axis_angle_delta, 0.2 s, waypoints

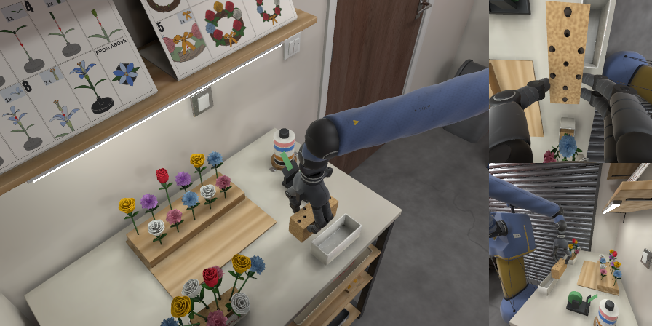R 732 -90 177, 1 1 -100, -98 -17 -1, 50, tips 0 -46 176, 15 27 178, -15 27 178. Base. Camera 176 380 1156, 62 -31 -72, -50 -86 -6

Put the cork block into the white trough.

position: -3.0 -3.5 -0.7; rotation: -0.44 0.90 -0.10 0.7; gripper: 3.5; thumb: 0.0 2.5 -0.5; index: 0.0 -1.9 -0.6; middle: 0.0 -1.9 -0.6
base: 0.0 0.0 0.0
